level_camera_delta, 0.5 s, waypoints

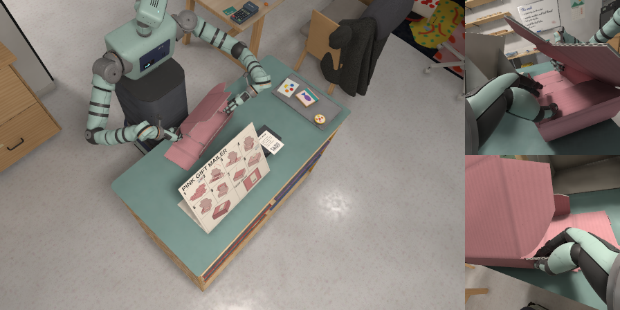R -185 1360 832, 35 50 79, 69 43 -58, 0, tips 10 34 104, 18 41 104, 3 49 105. L 52 1332 960, -61 79 6, 42 26 87, 42, tips 22 -29 103, 18 -88 105, 3 -81 105. Base. Camera 2239, 5 89 46, 100 -5 0

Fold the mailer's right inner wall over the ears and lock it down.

R500501500500500501501t517536476i498485492m501483490 L500501500500500500497t498503501i500503501m501509500 B500500500
